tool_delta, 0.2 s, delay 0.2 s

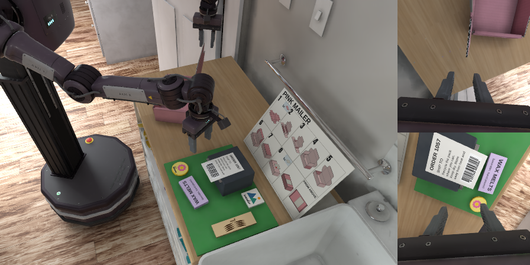R 6 733 628, 0 100 0, -64 0 -77, 60. L 33 708 1139, -3 100 -5, -99 -2 17, 34. Base. Camera 885, 0 74 67, 100 0 0

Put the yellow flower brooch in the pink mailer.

R479517522500500500519 L500500500 B500500500
